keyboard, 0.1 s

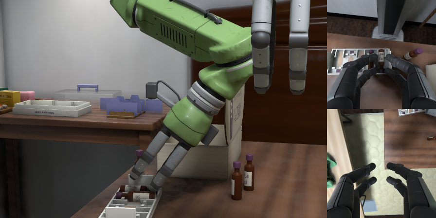R 127 56 564, 0 100 0, 27 0 96, 23, tips 18 -20 147, 18 19 146, -18 19 146, -18 -20 146. L -28 247 843, -58 81 9, 16 0 99, 16, tips 18 16 146, 18 -16 147, -18 -16 146, -18 16 146. Base. Camera 286, 0 16 99, 100 0 0

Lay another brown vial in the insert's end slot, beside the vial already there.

-
